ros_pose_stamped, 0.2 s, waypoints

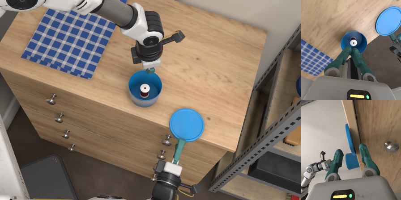R 560 -134 7, 71 71 0, 0 0 -100, 40. L 552 73 143, 9 -2 -100, -24 -97 0, 0. Camera 275 -356 1078, 23 33 -91, 90 -43 7
right_pose: {position: {x: 0.5598, y: -0.1341, z: 0.0069}, orientation: {x: -0.653, y: 0.271, z: -0.270, w: 0.654}}
right_gripper: {position: 0.0403}
left_pose: {position: {x: 0.5518, y: 0.0732, z: 0.1427}, orientation: {x: 0.992, y: -0.122, z: 0.045, w: 0.004}}
left_gripper: {position: 0.0000}

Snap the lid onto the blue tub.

right_pose: {position: {x: 0.5742, y: -0.1191, z: 0.0065}, orientation: {x: -0.653, y: 0.272, z: -0.270, w: 0.653}}
left_pose: {position: {x: 0.5522, y: 0.0735, z: 0.1425}, orientation: {x: 0.992, y: -0.122, z: 0.045, w: 0.005}}
left_gripper: {position: 0.0005}
